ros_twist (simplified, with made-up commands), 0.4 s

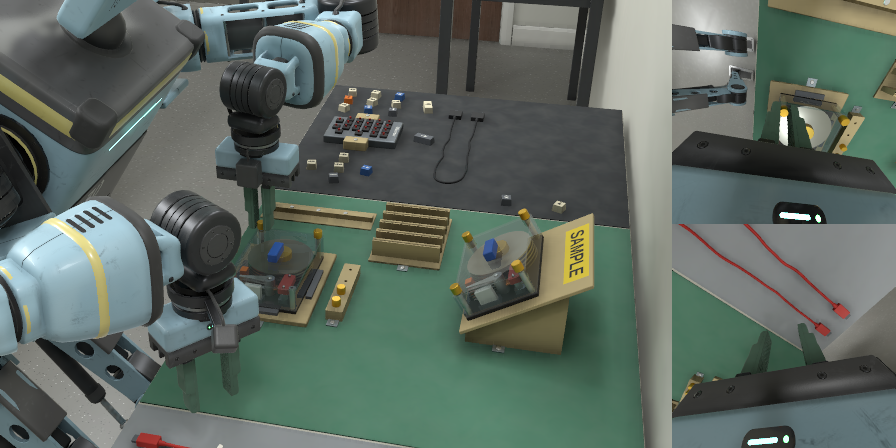R 390 -317 72, 0 0 -100, -65 -76 0, 39. L 327 67 66, 0 1 -100, 100 -5 0, 12. Base. Camera 715 -1060 765, -20 83 -51, 97 23 0

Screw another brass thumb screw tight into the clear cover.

right_twist: {linear: {x: 0.000, y: 0.000, z: 0.000}, angular: {x: 0.00, y: 0.00, z: 0.00}}
right_gripper: {position: 0.039}
left_twist: {linear: {x: -0.001, y: 0.000, z: 0.000}, angular: {x: 0.01, y: 0.00, z: 0.79}}
left_gripper: {position: 0.027}
cmd_vel: {linear: {x: 0.000, y: 0.000}, angular: {z: 0.000}}
